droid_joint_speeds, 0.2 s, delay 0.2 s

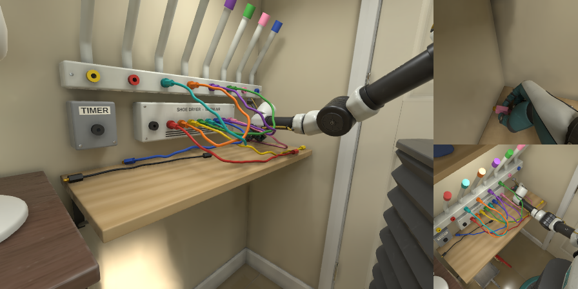R joints 48 30 40 -17 -51 113, 619 -653 794, 65 -12 -75, -26 -96 -7, 5, tips 15 33 124, 16 63 125, 6 44 70, -10 40 62, -21 40 56. Torso joints 255. Base. Camera 298 355 979, 43 -88 -20, -89 -45 3

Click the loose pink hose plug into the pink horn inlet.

[-0.05, -0.01, 0.09, 0.00, -0.06, 0.01, 1.00, 0.001, 0.006, -0.001, 0.000, -0.010, -0.001, 0.000, 0.000, -0.006, 0.000, 0.000, 0.000, 0.000, 0.000, 0.000, 0.000, 0.000, 0.000, 0.00]
